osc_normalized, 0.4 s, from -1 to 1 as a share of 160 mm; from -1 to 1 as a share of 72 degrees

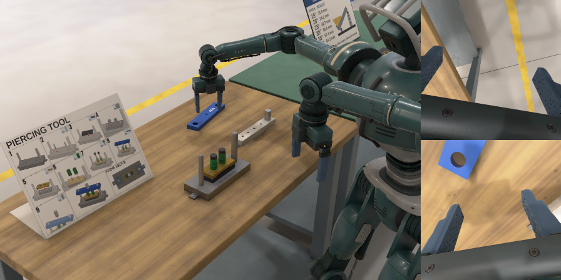R 377 -611 103, 1 2 -100, -99 13 0, 72. L 400 116 299, 0 0 -100, 0 100 0, 110. Base. Camera 1055 1103 1052, -32 -80 -51, -93 37 0

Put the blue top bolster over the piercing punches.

[-0.161, -0.453, -0.070, 0.004, -0.001, -0.404, -0.30, 0.000, 0.000, 0.000, 0.000, 0.000, 0.000, -1.00, 0.000, 0.000, 0.000]
